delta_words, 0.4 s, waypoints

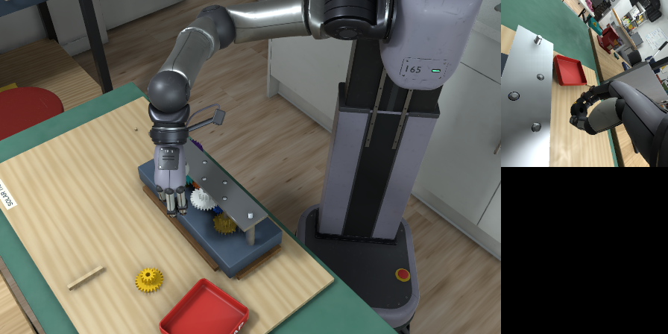R -122 737 590, 0 100 0, -2 0 -100, 21, tips 12 23 104, 20 57 105, 4 57 105, -8 36 46. Base. Camera 1730, 0 74 68, 100 -1 0

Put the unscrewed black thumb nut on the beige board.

R left 91 down 54 away 22 cw 27 close 15t502526489i498486495m500487495r500500500 B500500500
